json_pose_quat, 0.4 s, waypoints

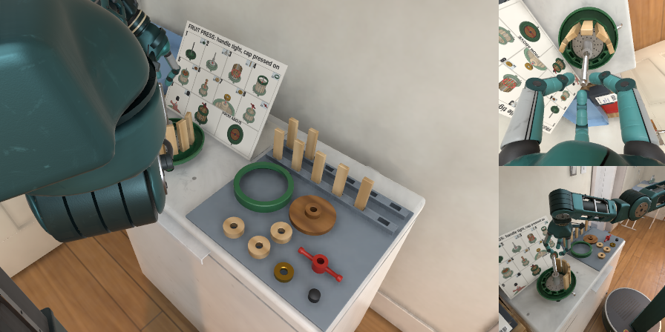R 299 573 266, 12 17 -98, -76 65 2, 27, tips 0 -22 153, 19 11 153, -19 11 152. Base. Camera 79 -269 789, 36 61 -71, 87 -50 1
{"arm": {"position": [0.299, 0.573, 0.266], "rotation": [0.090, -0.413, 0.905, 0.053], "gripper": 0.027, "thumb": [0.000, -0.022, 0.153], "index": [0.019, 0.011, 0.153], "middle": [-0.019, 0.011, 0.152]}, "base": [0.000, 0.000, 0.000]}

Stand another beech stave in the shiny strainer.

{"arm": {"position": [0.389, 0.541, 0.239], "rotation": [0.105, -0.149, 0.976, 0.115], "thumb": [0.000, -0.023, 0.153], "index": [0.019, 0.012, 0.153], "middle": [-0.018, 0.010, 0.152]}}
